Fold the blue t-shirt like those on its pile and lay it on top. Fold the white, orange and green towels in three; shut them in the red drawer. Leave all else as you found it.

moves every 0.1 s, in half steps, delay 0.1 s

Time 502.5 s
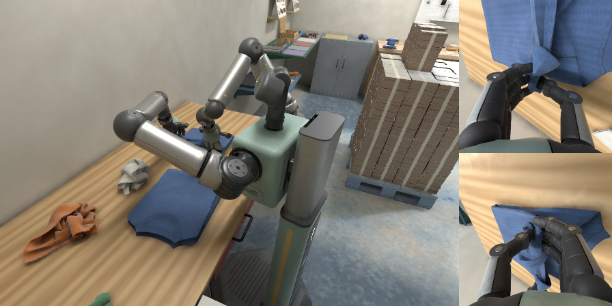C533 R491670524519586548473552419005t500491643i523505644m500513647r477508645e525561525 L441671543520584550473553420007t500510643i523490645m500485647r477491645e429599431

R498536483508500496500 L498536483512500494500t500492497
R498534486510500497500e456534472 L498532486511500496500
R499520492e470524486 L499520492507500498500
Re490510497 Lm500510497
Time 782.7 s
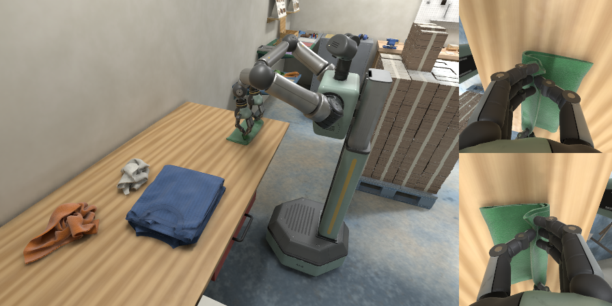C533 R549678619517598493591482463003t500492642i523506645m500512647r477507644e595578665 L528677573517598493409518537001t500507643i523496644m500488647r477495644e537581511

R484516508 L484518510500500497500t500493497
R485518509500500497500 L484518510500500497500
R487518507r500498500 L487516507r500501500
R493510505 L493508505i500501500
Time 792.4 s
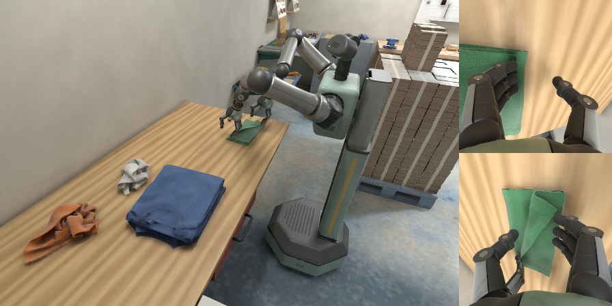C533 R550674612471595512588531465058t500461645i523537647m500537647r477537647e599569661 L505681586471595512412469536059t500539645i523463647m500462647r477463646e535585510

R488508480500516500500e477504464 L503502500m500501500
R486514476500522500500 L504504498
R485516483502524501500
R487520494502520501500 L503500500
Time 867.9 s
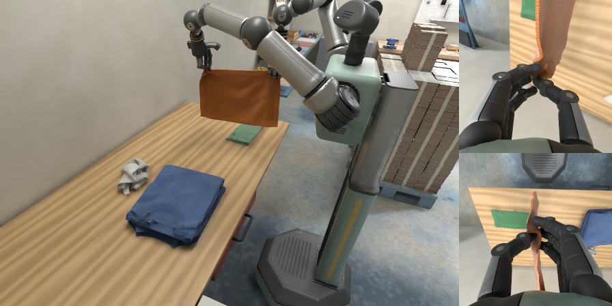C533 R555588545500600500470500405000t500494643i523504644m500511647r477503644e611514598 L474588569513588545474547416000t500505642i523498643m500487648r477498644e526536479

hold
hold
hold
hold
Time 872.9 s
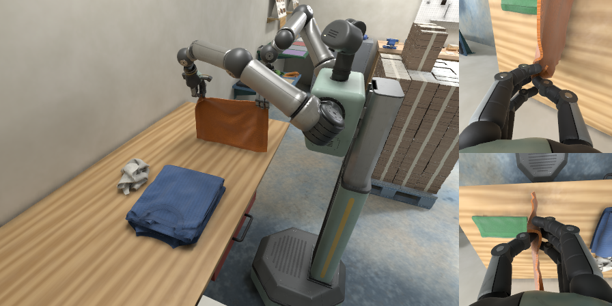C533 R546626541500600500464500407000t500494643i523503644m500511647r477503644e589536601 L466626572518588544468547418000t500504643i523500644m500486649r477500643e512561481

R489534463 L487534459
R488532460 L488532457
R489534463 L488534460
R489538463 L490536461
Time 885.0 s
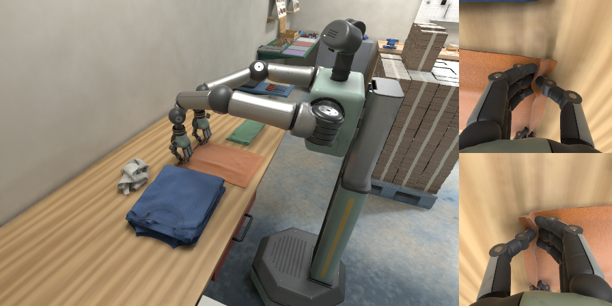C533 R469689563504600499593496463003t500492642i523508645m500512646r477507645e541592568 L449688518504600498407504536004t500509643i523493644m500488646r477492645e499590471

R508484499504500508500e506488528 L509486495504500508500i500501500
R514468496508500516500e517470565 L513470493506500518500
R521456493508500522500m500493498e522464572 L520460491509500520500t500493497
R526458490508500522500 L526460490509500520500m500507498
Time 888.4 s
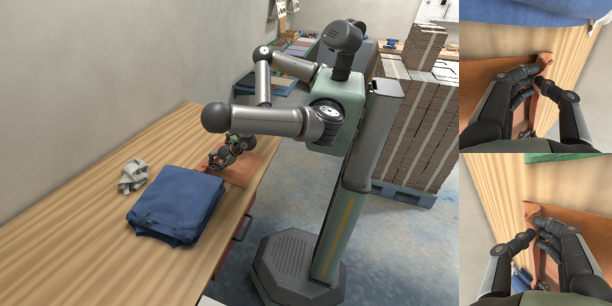C533 R506682547435571527566570475003t500491644i523505644m500512646r477505645e545576575 L486682501435571527434430525001t500507643i523497644m500488647r477495645e496588432

hold
hold
R504498501500500503500t500509496i500499500e499494494 L503498502500500503500t500492496i500499500m500509497r500502499
R504496501499500504500t500504499i500502501m500496499r500502501e500490484 Lt500497499i500497501m500506498r500499501
Rt500497501i500506502m500499500r500506502e499494489 L504496501500500503500t500504501i500492502m500501499r500493502
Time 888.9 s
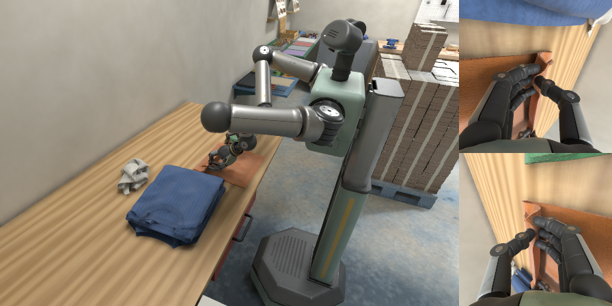C533 R506682547434570527566571475003t500491644i523505645m500512646r477505645e545576574 L486682502434570527434429525002t500507643i523497644m500488647r477496645e496588433

R502496501500500503500t500496501i500506502m500501500r500506502 L503494500501500506500t500505501r500494501
R502496501502500504500t500492501i500508501m500503500r500508501 Lt500509501i500491501m500498499r500491501
R502498501502500504500t500495500i500503500m500501500r500503500 L503498502500498503500t500505501i500497501m500500499r500497500
R503498500499498504500t500495500i500504500m500503500r500504500 L504496501500498503500t500506501i500495501m500497500r500495501
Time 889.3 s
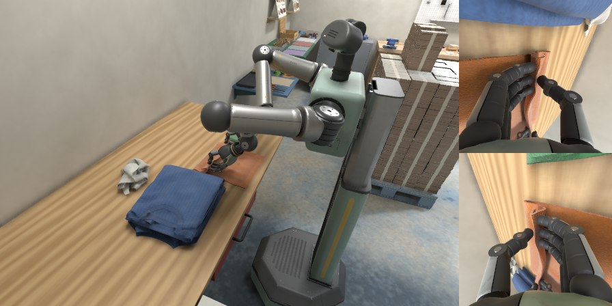C533 R506682547432568528564573475009t500486645i523512646m500513647r477512647e545575571 L486682501433569527436427525008t500513645i523489646m500488646r477488646e496589435

R504496501t500499500i500501500m500501500r500501500 L504496501500500503500t500502500i500498500m500498500r500498500
R503496502498500496500t500496500i500505500m500504500r500505500 L502496501497500498500t500505500i500495500m500495500r500495500
R500496503496502489500t500499500i500502500m500502500r500502500 L502494501495500491500t500501500i500498500m500498500r500499500
R499494502496502486500t500495500i500505500m500505500r500505500 L500494503494500488500t500504500i500496500m500496500r500496500
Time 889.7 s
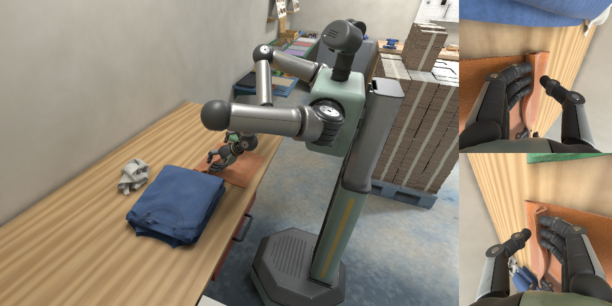C533 R506681547433570526565572475015t500483645i523516646m500516647r477516646e545575572 L486681501433570526435428526015t500517645i523485647m500485646r477485646e496588436

R500494500496500486500t500498500i500501500m500502500r500501500 L500494503494500485500t500501500i500498500m500498500r500498500
R502496501494500485500t500495500i500504500m500504500r500504500 L500494503494500485500t500505500i500495500m500495500r500495500
R500496503493500487500t500499500i500501500m500501500r500501500 L500494503496500486500t500501500i500498500m500499500r500499500
R500496503493500487500t500496500i500505500m500504500r500505500 L500496503494500485500t500504500i500496500m500496500r500496500
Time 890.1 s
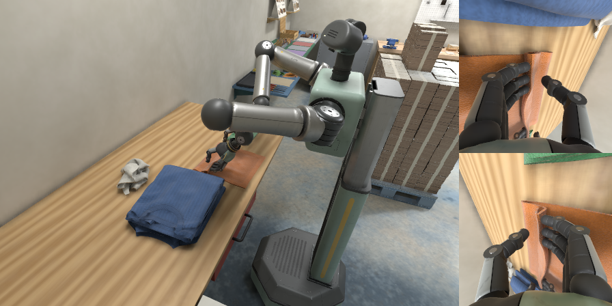C533 R506681547441577524572563472022t500479645i523519646m500519647r477519647e548572580 L486681502441577523428437528021t500520645i523481647m500481646r477481647e497585432

R499494502494500485500t500499500i500502500m500501500r500502500 L500494503494500485500t500502500i500499500m500499500r500499500
R499494502494500485500t500495500i500505500m500505500r500505500 L500494503494500488500t500505500i500496500m500496500r500495500
R499496502494500485500t500498500i500501500m500501500r500501500 L499494502494500485500t500501500i500499500m500499500r500499500
R499498502492500481500t500495500i500504500m500504500r500504500e514494524 L499496502492500481500t500504500i500496500m500496500r500496500e502486494
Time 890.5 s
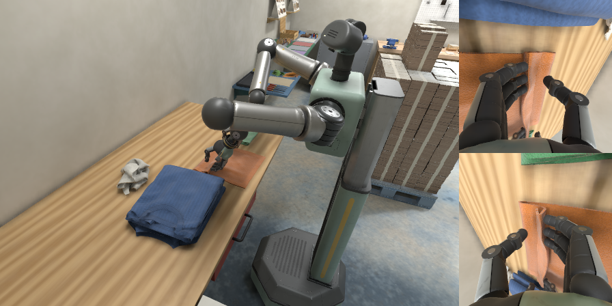C533 R505680547450585520579553469028t500476645i523523646m500522647r477523647e551570587 L485680502450584519421446531027t500523645i523479647m500478646r477478647e497583429

R498498503490500477500t500499500i500501500m500501500r500501500 L496498502490500477500t500501500i500499500m500499500r500499500
R498498503488500473500t500496500i500504500m500505500r500504500 L496498505488500473500t500505500i500495500m500495500r500496500
R498498503488500473500t500499500i500501500m500501500r500501500 L498498503488500473500t500501500i500499500m500499500r500499500
R498498503490500474500t500496500i500504500m500504500r500504500 L496496502490500474500t500504500i500496500m500496500r500496500
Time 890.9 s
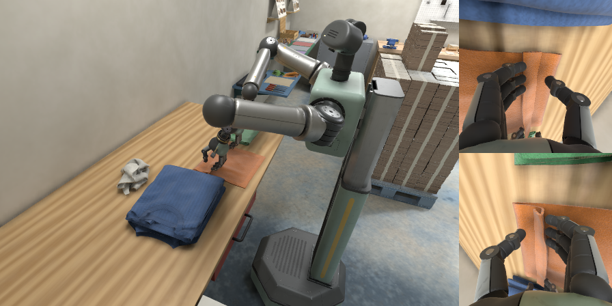C533 R504680547467593513587535466034t500473645i523525647m500525647r477525647e554570592 L485680502467594513413465534033t500526645i523475647m500475647r477475647e498581429

R498498503490500474500t500499500i500501500m500501500r500501500 L496498502490500474500t500501500i500499500m500499500r500499500
R496498502488500473500t500496500i500504500m500504500r500504500 L495498503488500473500t500504500i500496500m500496500r500496500
R496498502490500474500t500493500i500507500m500507500r500507500 L496498505490500474500t500507500i500493500m500493500r500493500
R498500503494500485500t500491500i500509500m500509500r500509500 L500498503494500485500t500510500i500490500m500491500r500490500
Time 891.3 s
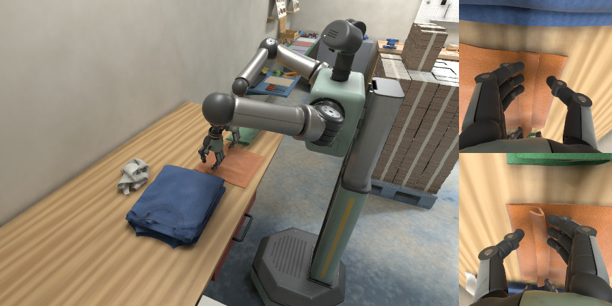C533 R503680548487599505592514464040t500471645i523528647m500528647r477528647e555571594 L483680503487599505408486536039t500529645i523472647m500472647r477472647e497580432

hold
R506498499
R506496499500500500500 Li500498500m500498500r500498500
hold
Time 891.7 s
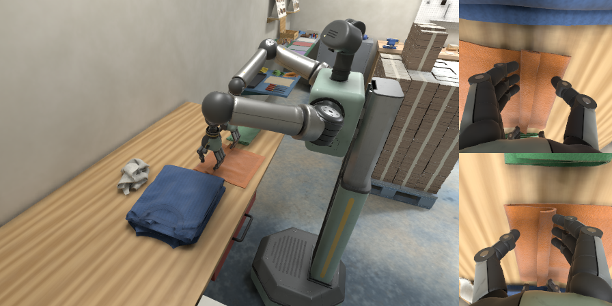C533 R503680548491600503593510464055t500463645i523536647m500536647r477536647e554572594 L484680503491600503407491536054t500537645i523464647m500465647r477464647e497580433

hold
hold
hold
hold
R502502501496500489500 L502502501494500488500
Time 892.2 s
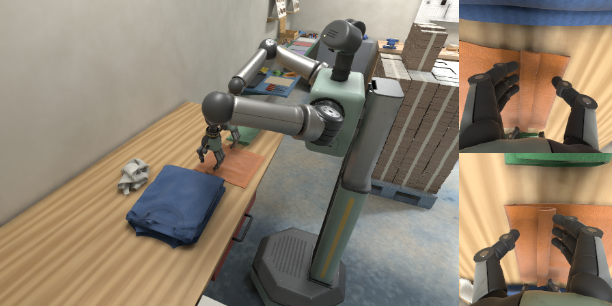C533 R503680548491600503593509464056t500463645i523536647m500536647r477536647e554572594 L483680503491600503407490536056t500538645i523464647m500464647r477464647e497580433

R502506501492500475500 L500504500490500474500i500501500r500501500
R500508500488500470500 L499506502488500470500
R500506500488502470500 L502506501490500471500e497504549
R506506499488502470500 L508506499490500471500e499498556
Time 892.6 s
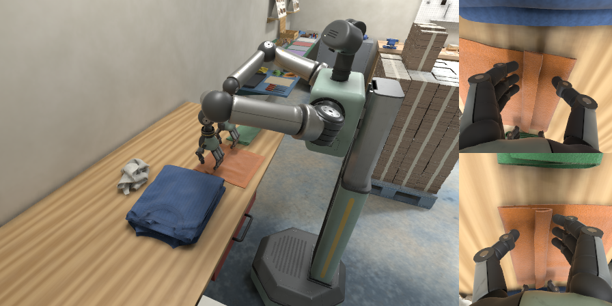C533 R503681548506600498593493464056t500463645i523536647m500536647r477536647e552575591 L483681503507600497407507537056t500538645i523464647m500464647r477464647e496582439

R512504497488500473500 L511504496488500473500i500499500r500499500e501496557
R518504494491500480500 L515504494491500480500e501502544
R522502492494500488500 L521502493494500488500e500508523
R525500492498500493500 L526500490498500493500e500502503
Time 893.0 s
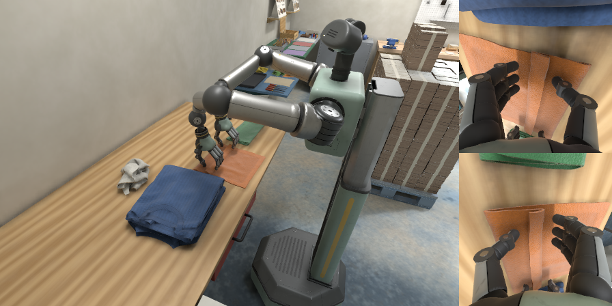C533 R505683547526596490589472465056t500463645i523536647m500536647r477536647e548579586 L486683502526596490411528535056t500538645i523464647m500464647r477464647e496581449

R526500490 L527498491e499502492
R527500488 L529498490e499504489
R527498491 L526500490
R527498491 L526500490
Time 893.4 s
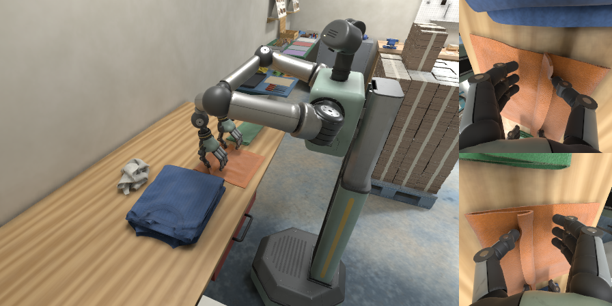C533 R511683545529595489588469465056t500463645i523536647m500536647r477536647e549580588 L491683500529595489412531535056t500538645i523464647m500464647r477464647e496581446

R527498491 L526498490
R526500490 L527498488
R526498490 L527498488
R527498491e503496505 L527498491
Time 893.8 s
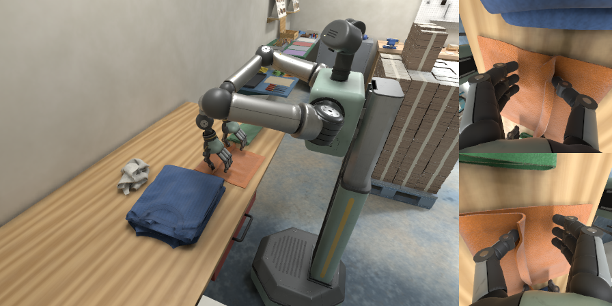C533 R515683543529595489588469465056t500463645i523536647m500536647r477536647e550580591 L495683498529595489411531535056t500538645i523464647m500464647r477464647e496581442

R525500492 L525498492
R517500495 L515500494
L507500498
hold
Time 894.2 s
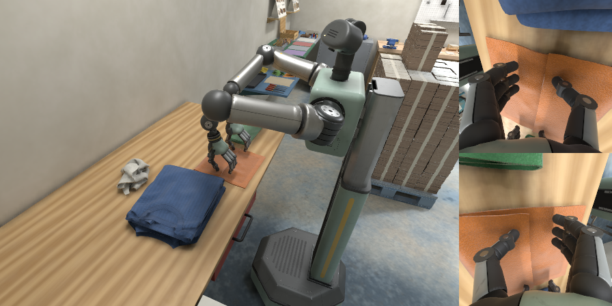C533 R521683541529595489588469465056t500463645i523536647m500536647r477536647e551579592 L501683496529595489412531535056t500538645i523464647m500464647r477464647e496582439

hold
R515484491503500505500t500502500i500498500m500498500r500498500 L516484492502500504500t500498500i500502500m500502500r500502500
R530472485504500511500t500503500i500499500 L530472485503500510500t500497500m500501500
R542478480504500514500t500507499i500496500m500496500r500496500 L539478480504502514500t500492499i500504500m500504500r500504500
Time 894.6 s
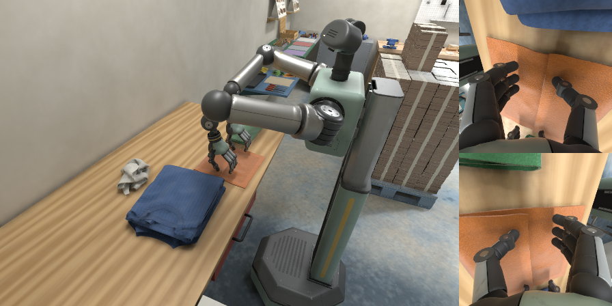C533 R521682540528595489589470465056t500463645i523536647m500536647r477536647e552578593 L502682495528595489411530535056t500538645i523464647m500465647r477464647e497581438

R546494478506502512500t500503500i500497500m500497500r500497500 L543492478506502512500t500497500i500503500m500503500r500503500
R545502479506502512500i500499500m500499500r500499500 L540502478506502512500i500501500m500501500r500501500
R545504479504502511500t500505499i500497499m500497499r500497499 L538504482504502511500t500495499i500503499m500503499r500503499
R545504479504504511500t500502500i500497500m500497500r500497500 L541504481504502511500t500498500i500502500m500501500r500502500
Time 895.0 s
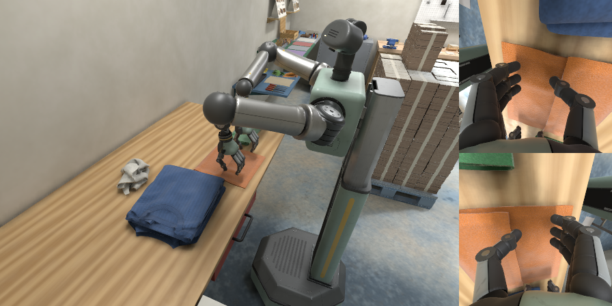C533 R530680536518598493591481463048t500467645i523533647m500533647r477533647e554576597 L510680491518598493409519537048t500533645i523467647m500467647r477467647e498580429

R546506481504504511500t500502500i500499500m500499500r500499500 L541504481506504512500t500496500i500505500m500505500r500505500e505500478
R545510479506502515500t500505499i500497500m500497500r500497500 L538510482506504515500t500497500i500505500r500505500e504498485
R539516483506502518500t500502500i500498500e491500483 L534516483506504515500m500504500
R523530490504502511500t500501500i500499500m500499500r500499500 L520530491505502509500t500496500i500502500m500501500r500502500
